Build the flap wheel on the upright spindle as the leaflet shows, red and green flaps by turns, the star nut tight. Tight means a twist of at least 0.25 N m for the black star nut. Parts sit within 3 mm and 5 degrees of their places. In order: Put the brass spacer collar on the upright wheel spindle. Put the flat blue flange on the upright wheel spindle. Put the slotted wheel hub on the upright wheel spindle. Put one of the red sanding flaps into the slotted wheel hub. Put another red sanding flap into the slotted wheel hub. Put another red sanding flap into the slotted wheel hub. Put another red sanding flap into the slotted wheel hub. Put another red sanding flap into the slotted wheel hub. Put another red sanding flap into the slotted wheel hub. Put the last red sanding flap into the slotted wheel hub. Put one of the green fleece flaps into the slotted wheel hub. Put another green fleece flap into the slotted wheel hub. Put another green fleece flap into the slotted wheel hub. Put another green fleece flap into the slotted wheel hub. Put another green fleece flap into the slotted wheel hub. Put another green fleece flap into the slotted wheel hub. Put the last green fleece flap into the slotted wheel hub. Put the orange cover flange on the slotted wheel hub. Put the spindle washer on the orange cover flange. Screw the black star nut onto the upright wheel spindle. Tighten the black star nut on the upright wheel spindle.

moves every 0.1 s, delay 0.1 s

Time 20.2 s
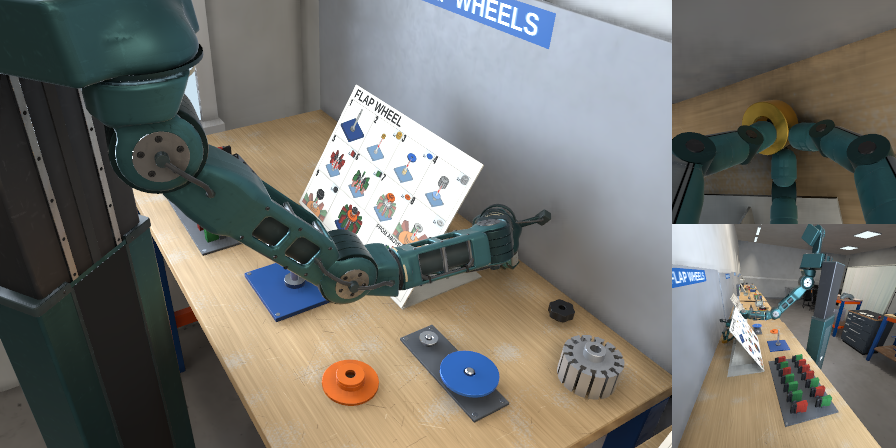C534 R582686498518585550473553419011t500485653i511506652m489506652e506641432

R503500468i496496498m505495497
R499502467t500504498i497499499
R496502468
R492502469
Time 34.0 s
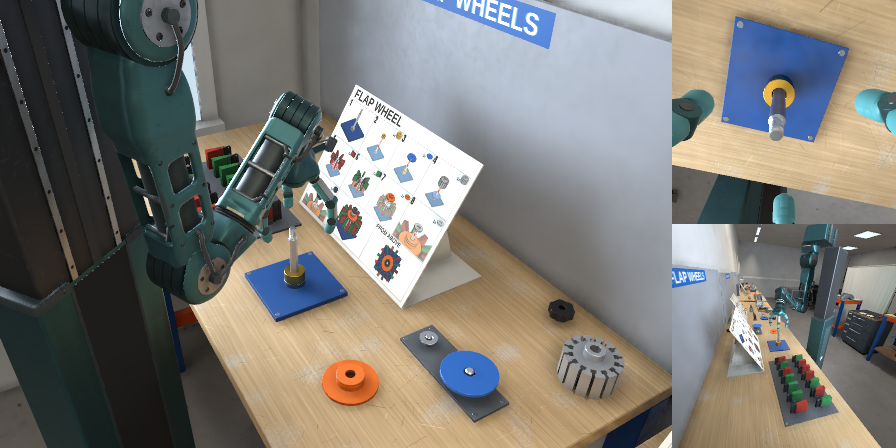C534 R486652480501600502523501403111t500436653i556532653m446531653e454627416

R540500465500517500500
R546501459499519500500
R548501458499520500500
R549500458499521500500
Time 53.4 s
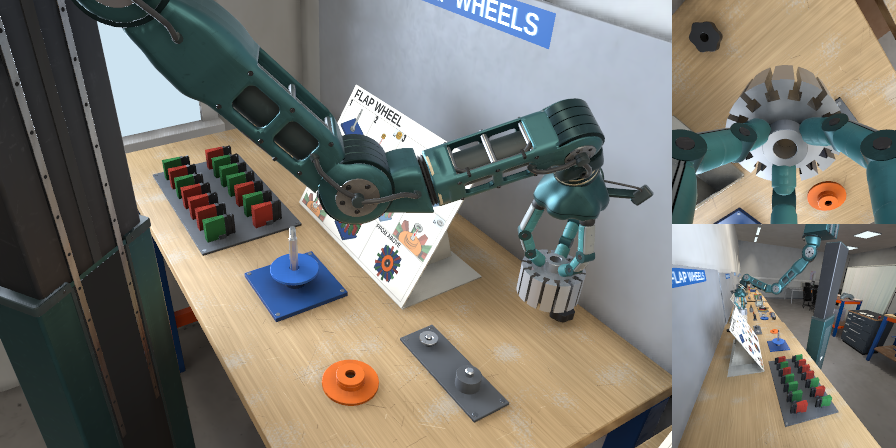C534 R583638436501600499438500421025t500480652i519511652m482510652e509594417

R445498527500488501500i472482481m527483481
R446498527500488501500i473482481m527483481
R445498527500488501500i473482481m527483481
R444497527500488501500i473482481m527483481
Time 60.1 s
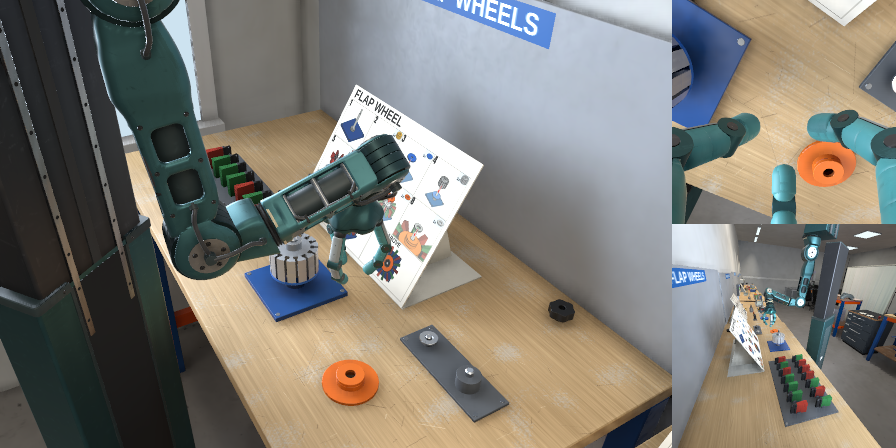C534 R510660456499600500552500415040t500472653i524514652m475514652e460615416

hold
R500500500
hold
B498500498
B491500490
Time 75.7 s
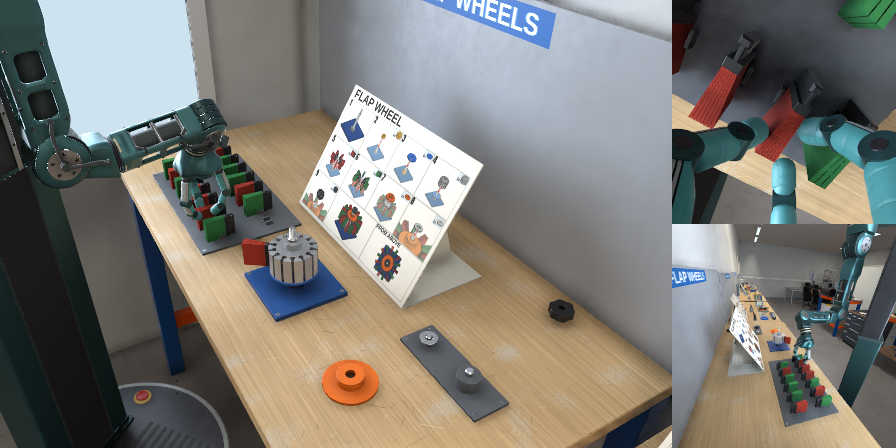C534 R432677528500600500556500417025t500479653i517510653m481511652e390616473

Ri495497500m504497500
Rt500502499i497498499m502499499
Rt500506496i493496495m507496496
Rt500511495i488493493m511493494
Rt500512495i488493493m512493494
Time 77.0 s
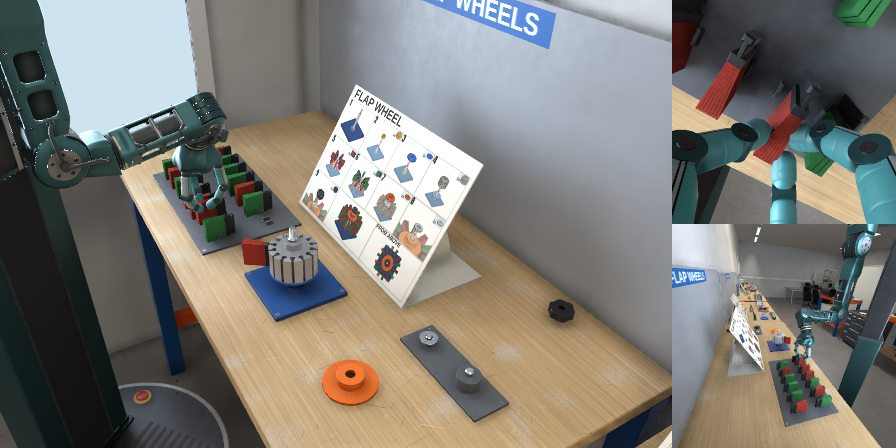C534 R432671528500600500556500417014t500480653i511506651m488507651e390616473

R518457489500519500500i494493496m505494497
R526468484501527500500i494493496m505494497
R530481480501533501500t500513494i495493496m504493497
R532492478501535500500i495492496m504493496
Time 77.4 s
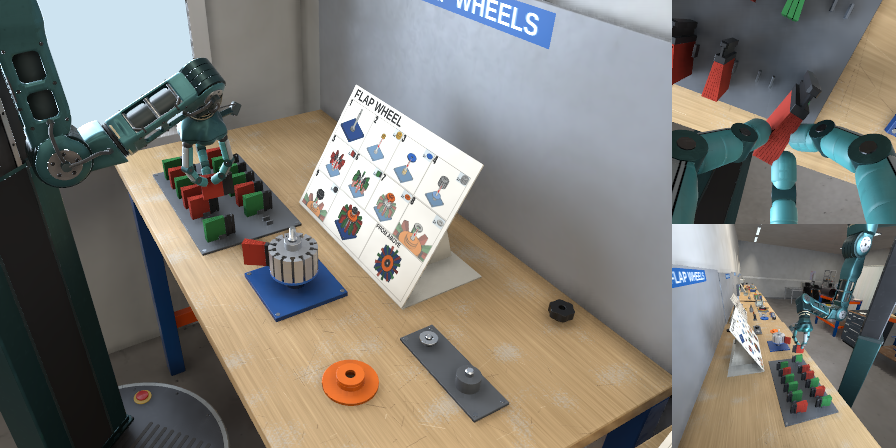C534 R439655524500600501533501406014t500480653i511506651m488507651e391616474

R532498478501535499500i495492496m504493497
R531500477500535499500i495492496m504493497
R530500476500535499500i495492496m504493497
R530500476501535499500i496492496m504493497
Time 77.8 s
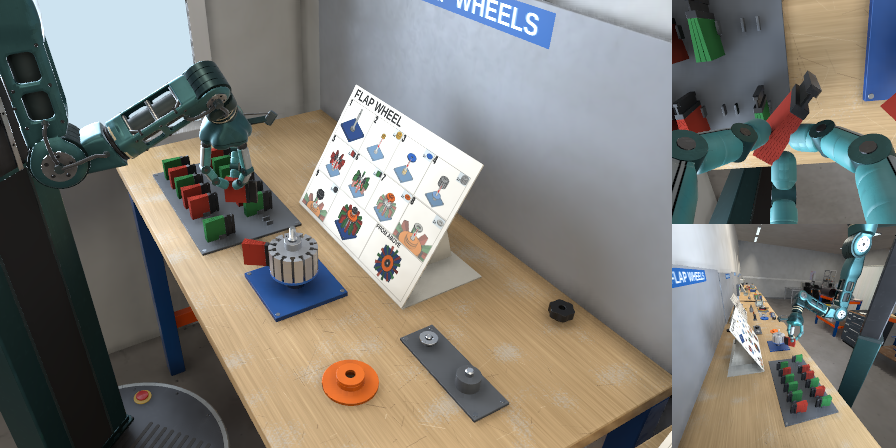C534 R453653515500600503483503401014t500481653i511506651m488507650e391616474

R529501476501536499500i496492496m503492497
R528501476500535498500i496492496m503492497
R526500477499533498500i496492497m503492498
R521500481500528498500i497492497m503492498
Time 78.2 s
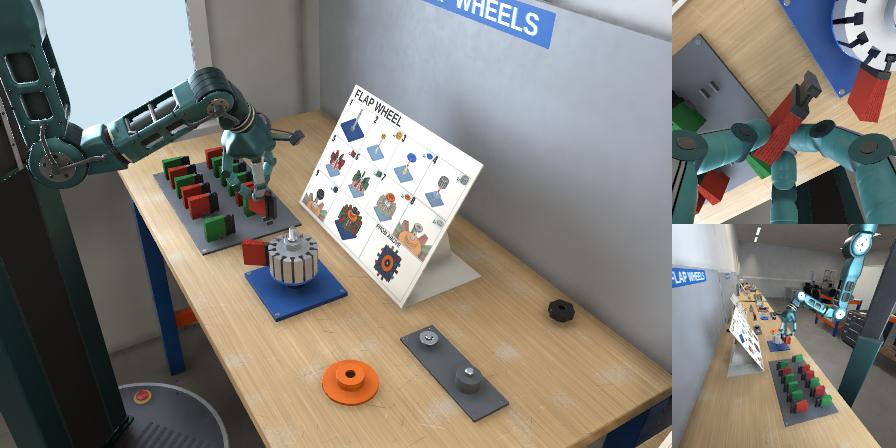C534 R465653505503600504437504422014t500481653i511506651m488507650e391616474

R516500486500522499500i497491497m502492497
R509501492499513499500t500514494i497491497m502492497
R504502496i497491497m502492497
Ri497491497m502492498
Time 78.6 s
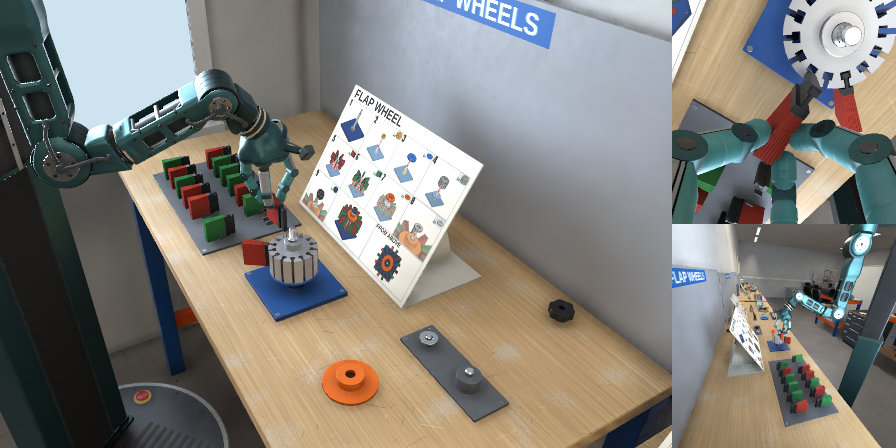C534 R472653499505600503416505446015t500481653i511506651m487507651e393616474

R500502500500500500500t500514493i497491496m502492497
Ri497491496m502492497
Ri497491497m502492497
Ri497491497m502492497
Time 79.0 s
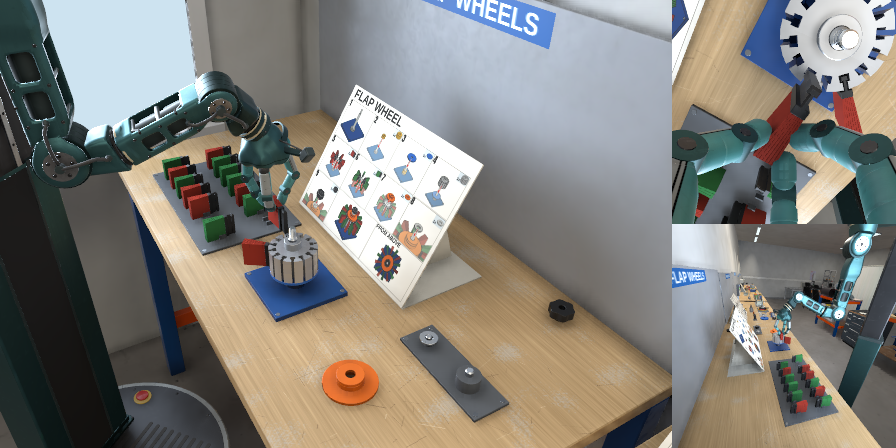C534 R472654499505600502415505447015t500481652i511506651m487507650e393616474

Ri497491497m502492497
R499500499i497491497m502492498
R499501499501502500500i497491497m502492498
R499503498i497491497m502492498
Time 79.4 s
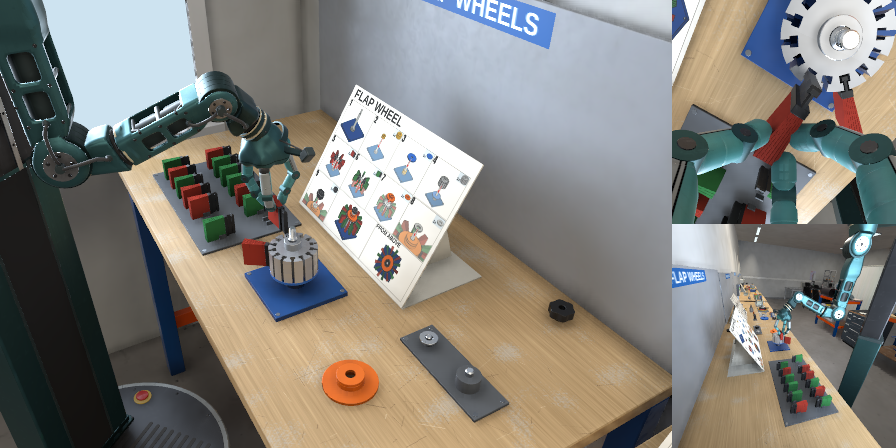C534 R472654499505600502415505447015t500481652i511506651m487507650e393616474

R500504499501502499500i497491497m502492498
R500504500i497491497m502492498
R500504500500500500500i497491497m502492497
R500504500i497491497m502492497
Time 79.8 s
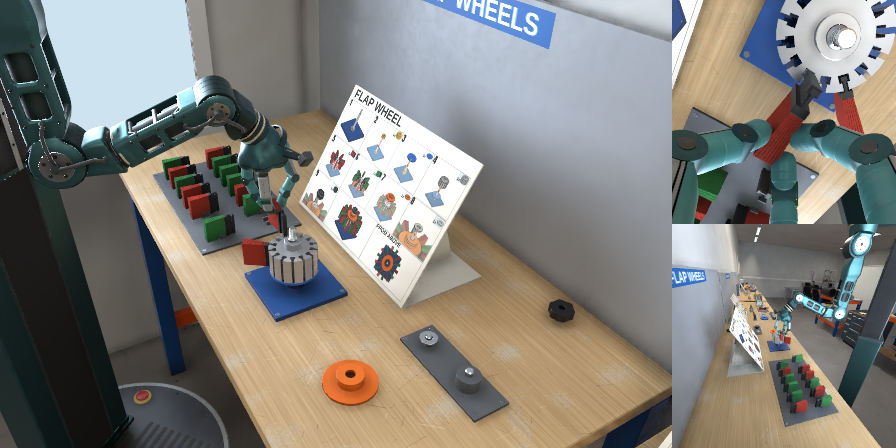C534 R472655498506600503414507449015t500481652i511506651m487507651e391616473

R500504500i497491497m502492497
R500504500i497491497m502492498
R500503500i497491497m502492498
Ri497491497m502492498
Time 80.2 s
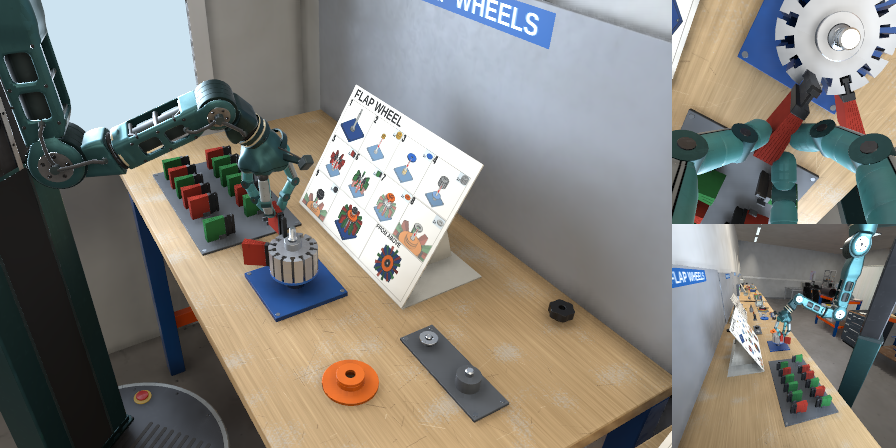C534 R472657498506600503414506449015t500481652i511506651m487507650e391616473

Ri497491497m502492498
Ri497491497m502492497
Ri497491497m502492497
R500502500i497491497m502492497
R501505500500500501500i497491497m502492498
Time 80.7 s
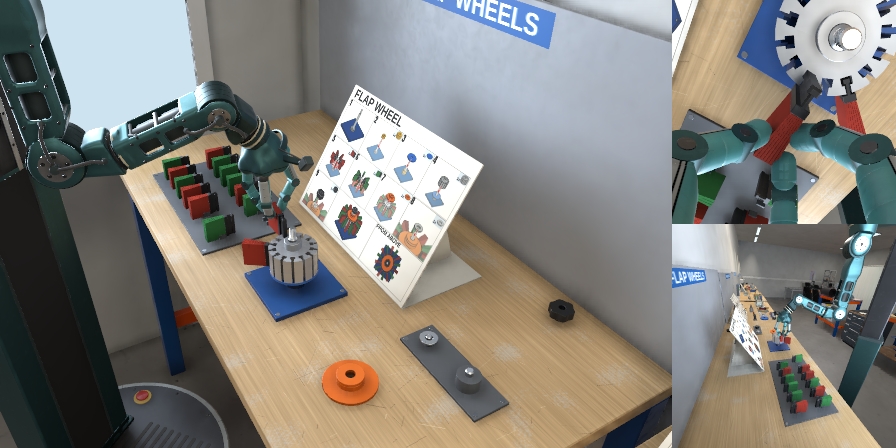C534 R472657498506600503414506449015t500481652i511506651m487507650e391616473

R500510500i497491497m502492498
R500515499500498501500i497491497m502492498
R495518497500492500500i497491497m502492498
R491517493500484500500i497491497m502492497
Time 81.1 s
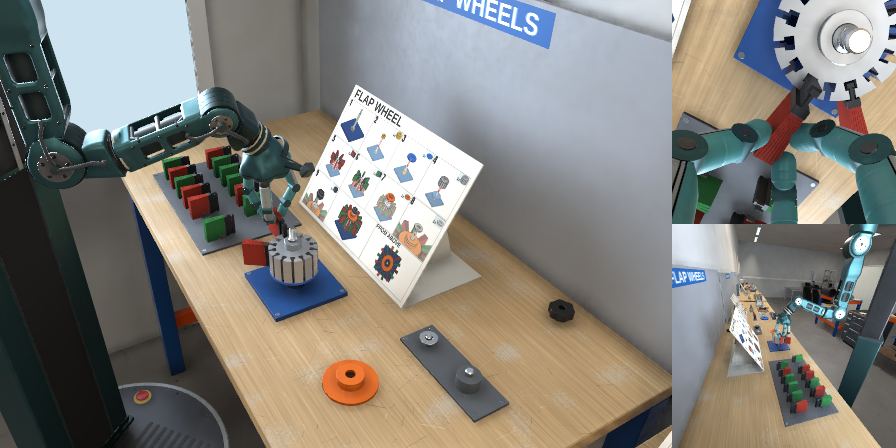C534 R472661498504600503415505448015t500481652i511506651m487507651e391616473

R486514487500475500500i497491497m502492497
R484510482500467500500i497491497m502492497
R485505479500464500500i497491497m502492498
R488501478500463500500i497491497m502492498
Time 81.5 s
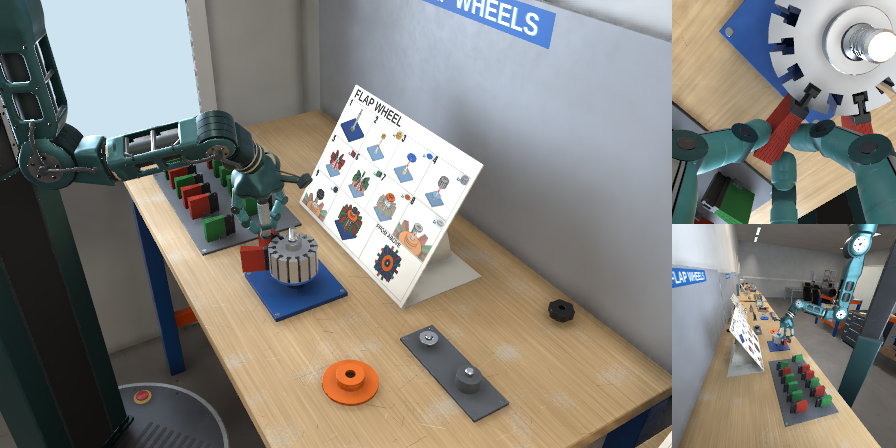C534 R467667494503600504436505423015t500481652i511506651m487507650e389616473

R492500477500465500500i497491497m502492498
R495500479500469501500i497491497m502492498
R498499485500478501500i497491497m502492497
R499499491500487501500i497491497m502492497
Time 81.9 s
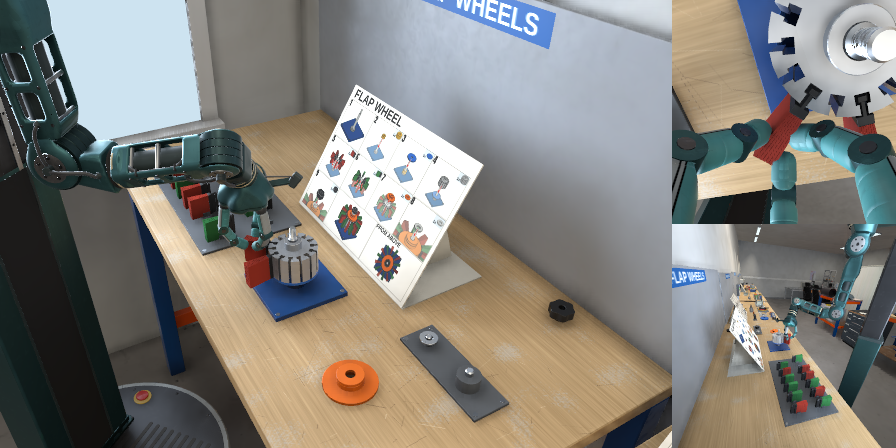C534 R463667485501600506481506402015t500481652i511506651m487507651e394616472

Ri497491497m502492497
Ri497491497m502492498
Ri497491497m502492498
Ri497491497m502492498
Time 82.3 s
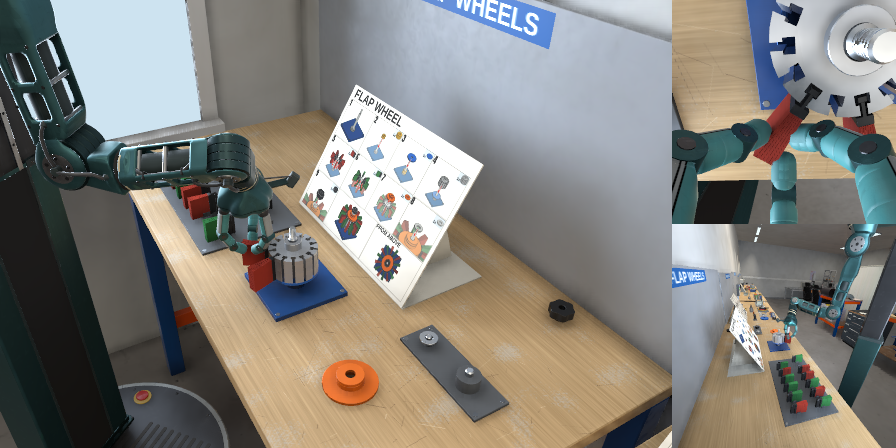C534 R463667482500600506492506400015t500481652i511506651m487507651e397616472

Rt500511495i497495498m502495498
R500500500t500504498i499498499m500498499
R500500501t500499500i501500500m499500500
R500500502t500499500i501501500m499501500
R500499502t500499500i502501500m498501500
R500494502t500499499i502501500m497502500
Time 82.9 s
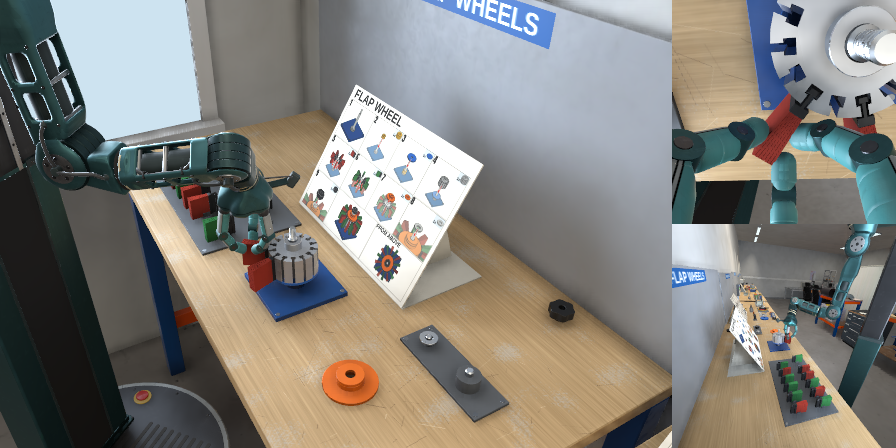C534 R463667483499600506492506401017t500478653i512507651m487508651e397616472

R500488503500499500500t500495499i507504500m494503500
R498483512499496500500t500491499i513507500m492505501
R496482523499493499500t500494500i512507501m493504502
R493488540499489500500t500498500i507504501m495503501
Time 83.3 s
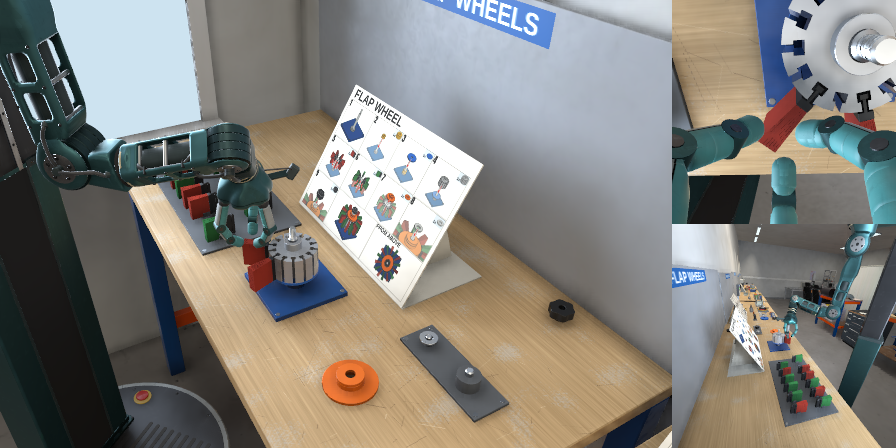C534 R463663485500600505494505400030t500473652i518511651m481511651e397616472

R491495553499486500500i502501501m497502501
R490499561499483500500
R489500564499482500500
R489500565500482500500
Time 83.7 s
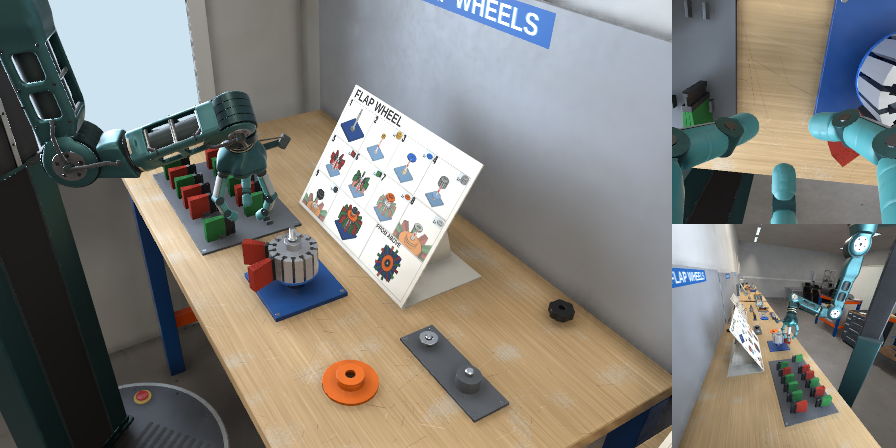C534 R459660505499600503513503401041t500471652i525515652m476514652e398615475

R489501565500482499500
R488505565500482499500
R488510564500483500500
R490521557500484500500
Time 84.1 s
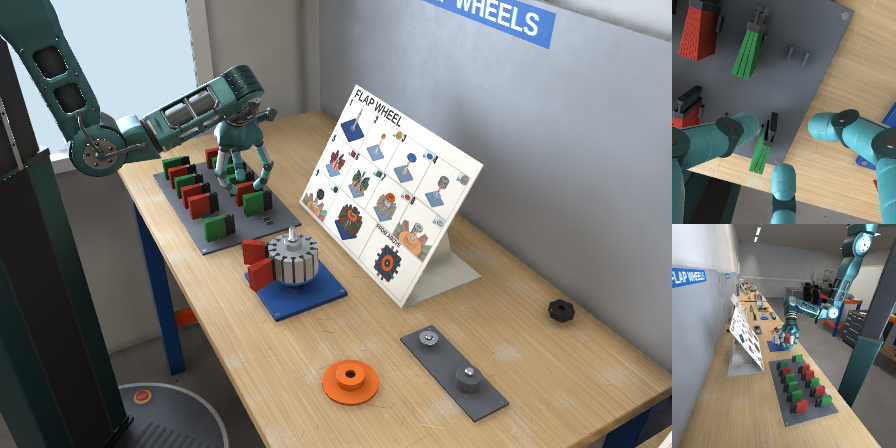C534 R454660531500600500538500408041t500471652i525514652m476514652e405614482

R492530548500487499500
R495528531500491499500
R498520516501495500500
R500511505
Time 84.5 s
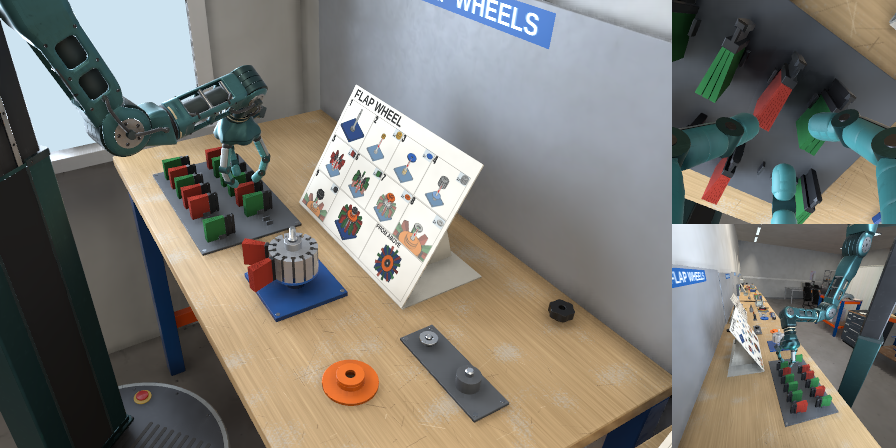C534 R450670551501600498555498416041t500471652i525514652m476514652e410611492

R500504501
hold
hold
R500504500t500502500i498499500m502499500
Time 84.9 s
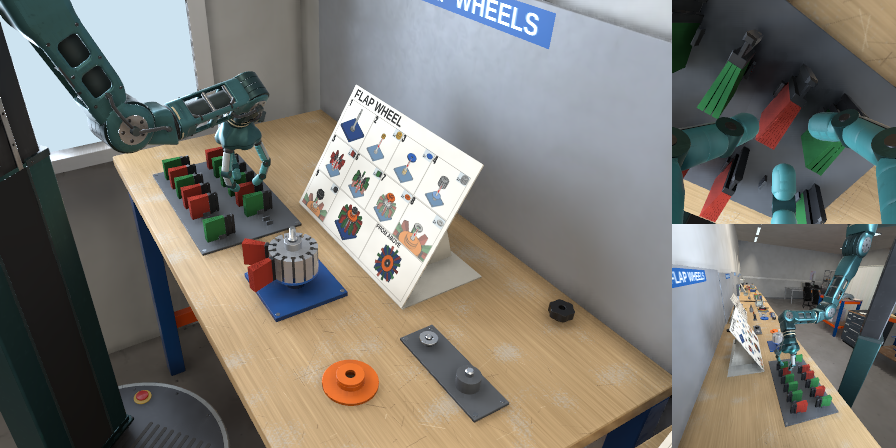C534 R450673552500600500556499417041t500471652i525514652m476514652e411611493

R500508500t500504500i496498500m504498500
R500510500i496498500m504498500
R500508500501500500500t500504500i496498500m504498500
R500506500t500504500i496498500m504498500
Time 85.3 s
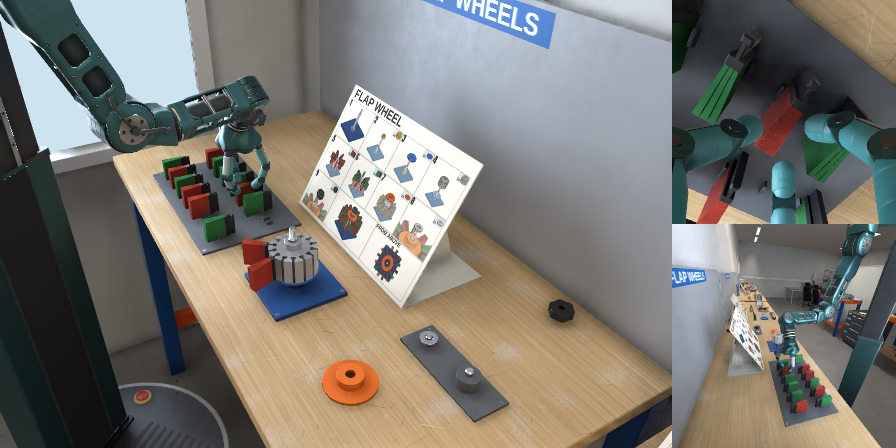C534 R450676552500600500556500417034t500474652i522513652m479512652e411610493

Rt500504500i496498500m504498500
R500501500t500504501i496498500m504497500
Rt500504501i496497500m504497500
Rt500504500i496497500m505497500
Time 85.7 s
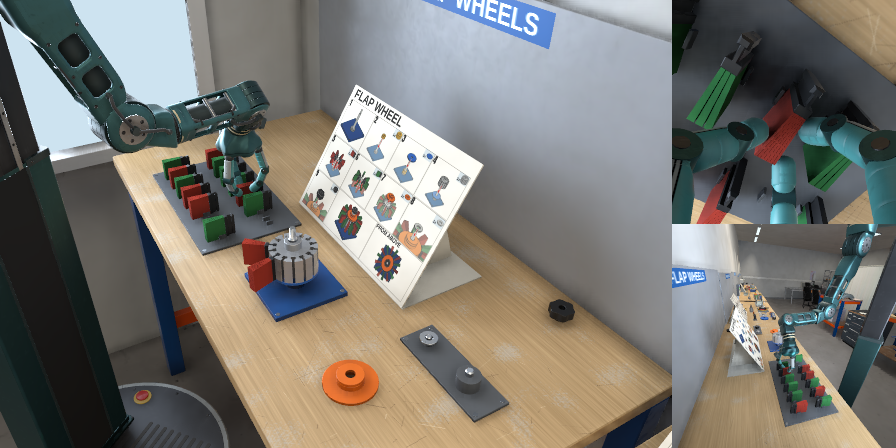C534 R450677553500600500556500417024t500479652i518510652m483510653e412610493

Rt500500499i495497500m501500500
Ri495497499
Rt500502499i499499499m502499499
R500499500t500507498i496498497m507496497
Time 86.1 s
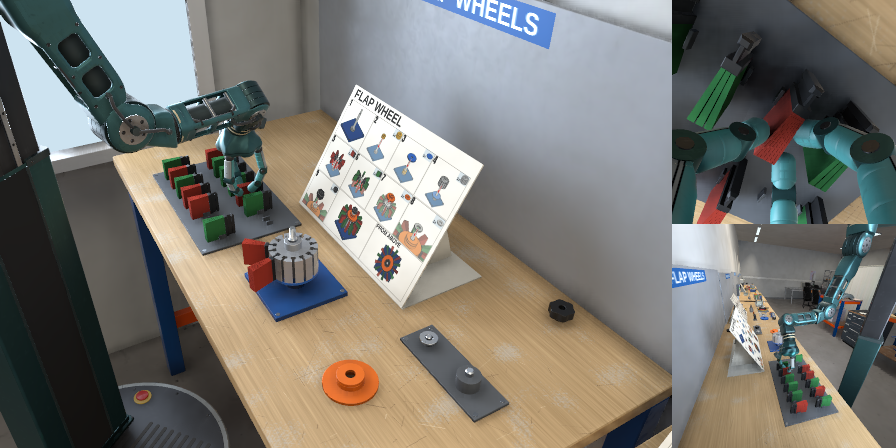C534 R450677553500600500556500417020t500479653i514508653m485509653e412610493

R500497500t500511496i491495495m512493494
R500493500t500513495i487492493m514491492
R500487500t500513494m512493493
R501474498500501500500i491494495m510494495
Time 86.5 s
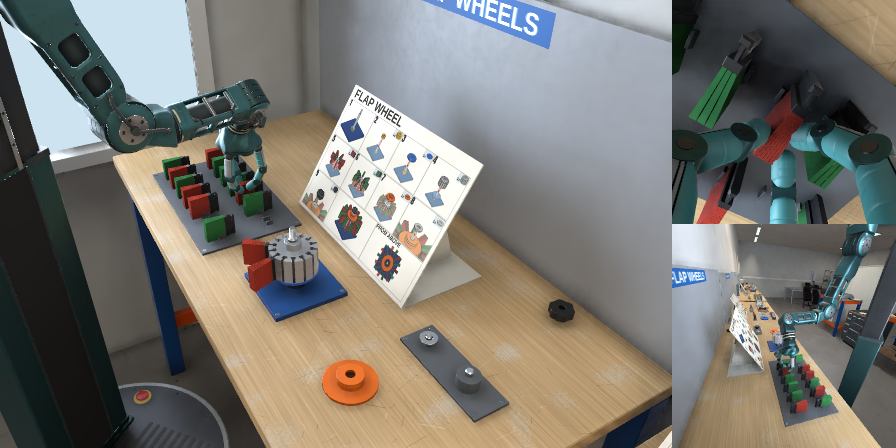C534 R450676553500600500556500417014t500480653i511506651m489506651e411611493

R502462495500504500500t500513494i493495496m508494495
R505456487500511500500i494495496m508494495
R509457477500519501500i494494496m508494495
R512468467501527501500i494494496m507493495
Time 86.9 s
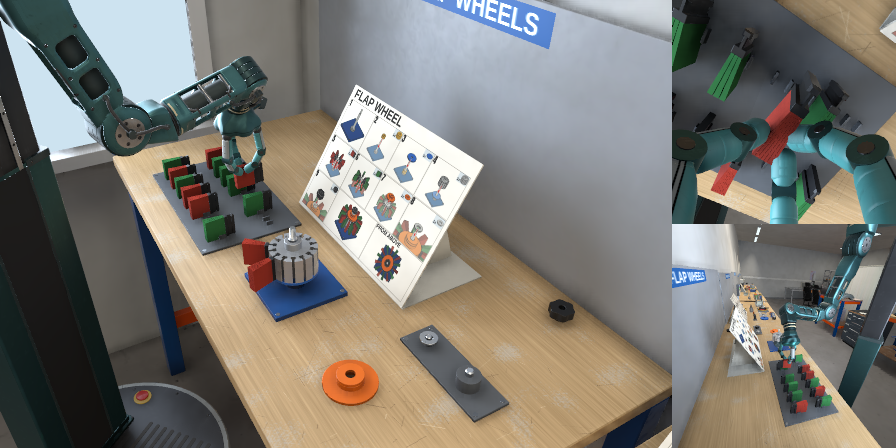C534 R451662550501600501550500414013t500480653i510506651m490506651e410611491

R515481461501532500500t500514494i494494496m507493495
R516492458501535500500i495493496m507493495
R516498458501536500500i495493496m507492496
R515501458500535500500i495493496m506492496
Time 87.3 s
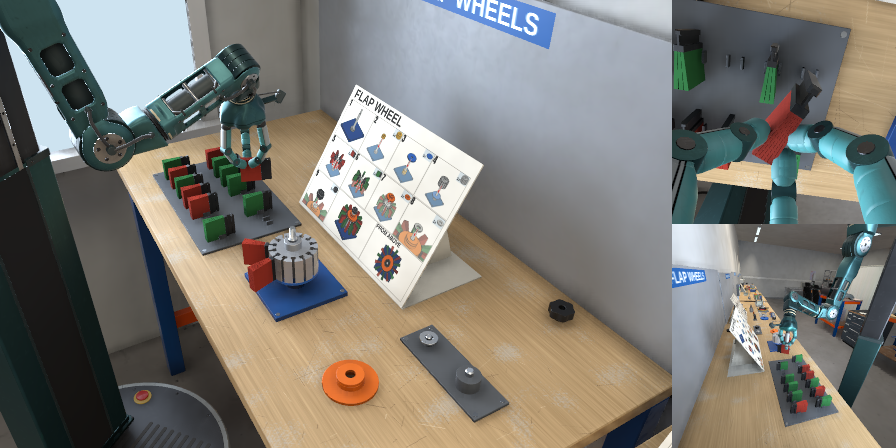C534 R457653535500600503509503400012t500480653i510506651m490506651e405614483

R516501459500535500500i495493497m506492496
R516500459500535499500i496492496m506491495
R516500459500535499500i496492496m506491495
R516500459500535499500i496492496m506491495
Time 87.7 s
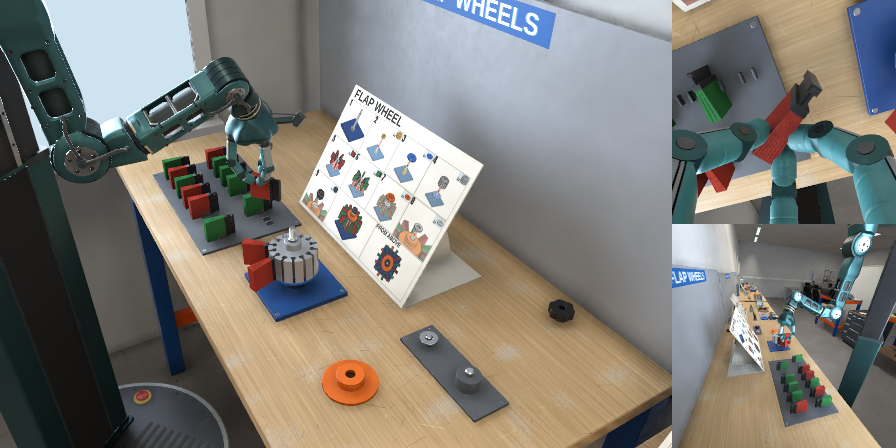C534 R464653518502600504460504409013t500480653i510506651m490506651e397615476

R515500460500534498500i496492497m505491496
R512500467500528498500i497492497m505491496
R510500475500521499500i497492497m505491496
R506501486499512499500i497492497m505491496
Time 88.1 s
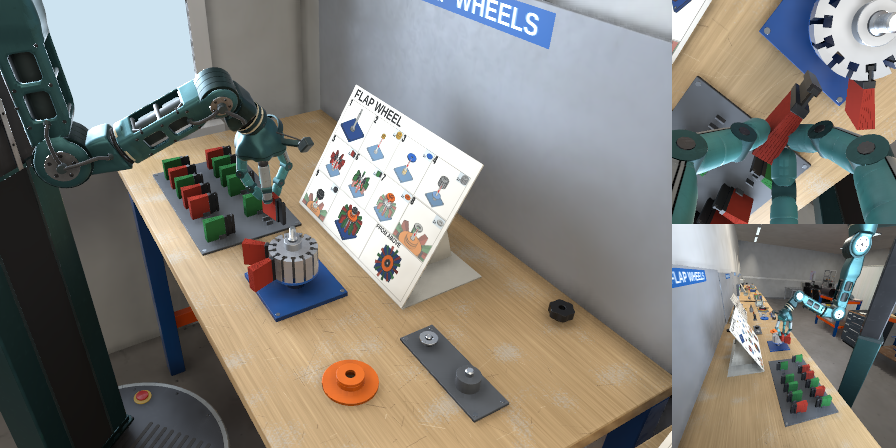C534 R470653502505600503423506437013t500480653i510506651m490506651e393616474

R503502494499505499500t500515493i497492497m504491496
R500502499i498491497m504491496
R500502499i498491497m504491496
Ri498492497m504490496
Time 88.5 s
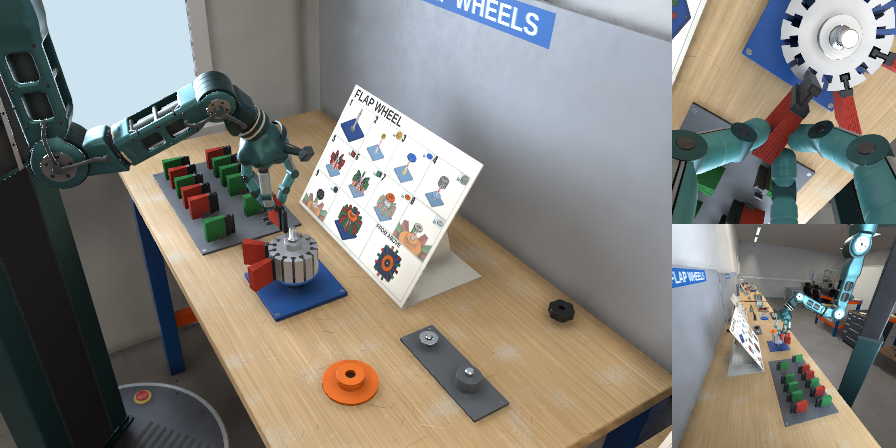C534 R472653499506600503416506446013t500480653i510506651m490506651e392616474

Ri498492497m504490496
Ri498492497m504490496
Ri498492497m504490496
Ri498492497m504490496
R499501500i498492497m504490496
R498503499i498492497m504490496
